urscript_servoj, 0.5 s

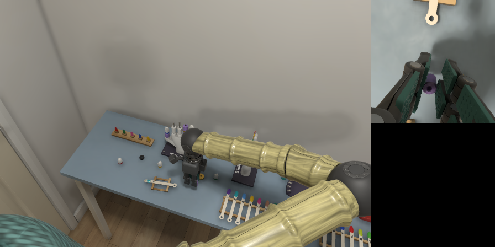R joints 117 64 44 127 -93 -66 -16, 566 -319 846, 1 1 -100, 96 -26 0, 18. Torso joints 632. Base. Camera -42 -338 1824, 67 5 -74, 8 -100 0
servoj([2.0445, 1.1144, 0.7758, 2.2145, -1.6272, -1.1534, -0.2728])
rq_move(214)
set_torso([0.632])
set_base([0.000, 0.000, 0.0000])

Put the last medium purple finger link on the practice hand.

servoj([2.1296, 0.9748, 0.9082, 2.0522, -1.3798, -1.2693, -0.3574])
rq_move(227)
set_torso([0.631])
